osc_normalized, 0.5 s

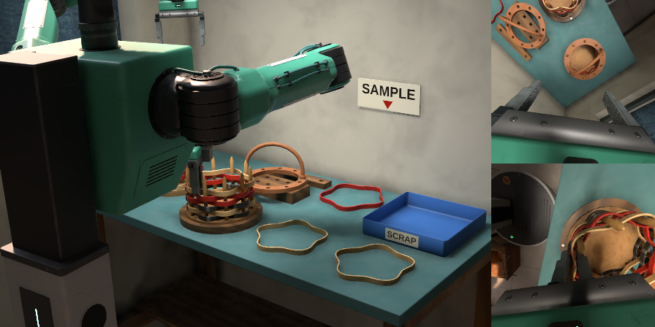R 403 70 113, 0 -1 -100, 94 35 0, 14. L 648 296 444, 0 0 -100, -57 82 0, 110. Base. Camera -890 -1016 746, 77 55 -32, 57 -82 -4

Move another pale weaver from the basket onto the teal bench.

[-0.004, 0.002, -0.005, 0.000, 0.000, 0.000, 0.74, 0.000, 0.000, 0.000, 0.000, 0.000, 0.000, -1.00, 0.000, 0.000, 0.000]
